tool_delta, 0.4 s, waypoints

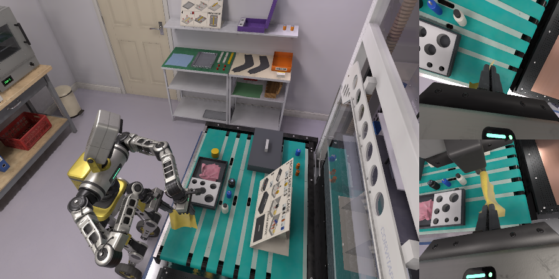R -237 1167 669, 69 72 -11, -17 0 -99, 3. L -128 1165 654, 31 95 -3, -13 1 -99, 2. Base. Camera 1370, -3 71 70, 100 4 0

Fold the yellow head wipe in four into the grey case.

R531435510517508484500 L531403494511500466503 B500500501
